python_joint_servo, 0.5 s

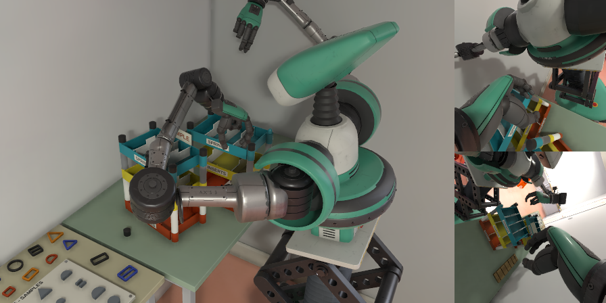R joints 121 66 -74 73 136 -111 -85, 450 -346 434, 28 17 -95, -37 93 6, 16, tips 15 31 124, 24 63 126, 6 62 126, -10 41 66, -22 39 60. L joints 98 41 -63 120 131 -87 -44, 286 32 308, -1 0 -100, 64 77 -1, 38, tips 15 -20 124, 24 -73 125, 6 -73 125, -10 -40 65, -22 -40 59. Torso joints 222. Base. Camera -197 1023 978, 38 -75 -53, -88 -47 3
right.servo_j([2.112, 1.155, -1.296, 1.277, 2.370, -1.941, -1.489])
right.gripper.move(0.016)
right.move_thumb(0.015, 0.031, 0.124)
right.move_index(0.024, 0.063, 0.126)
right.move_middle(0.006, 0.062, 0.126)
right.move_ring(-0.010, 0.041, 0.066)
right.move_little(-0.022, 0.039, 0.060)
left.servo_j([1.711, 0.721, -1.103, 2.093, 2.279, -1.513, -0.762])
left.gripper.move(0.038)
left.move_thumb(0.015, -0.020, 0.124)
left.move_index(0.024, -0.073, 0.125)
left.move_middle(0.006, -0.073, 0.125)
left.move_ring(-0.010, -0.040, 0.065)
left.move_little(-0.022, -0.040, 0.059)
torso.move(0.222)
base.move(0.000, 0.000, 0.000)

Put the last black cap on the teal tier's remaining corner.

right.servo_j([2.113, 1.154, -1.295, 1.275, 2.369, -1.942, -1.489])
right.move_little(-0.021, 0.039, 0.060)
left.servo_j([1.624, 1.018, -1.013, 2.013, 2.360, -1.752, -1.046])
left.move_index(0.023, -0.073, 0.125)
left.move_ring(-0.010, -0.040, 0.066)
left.move_little(-0.021, -0.039, 0.059)
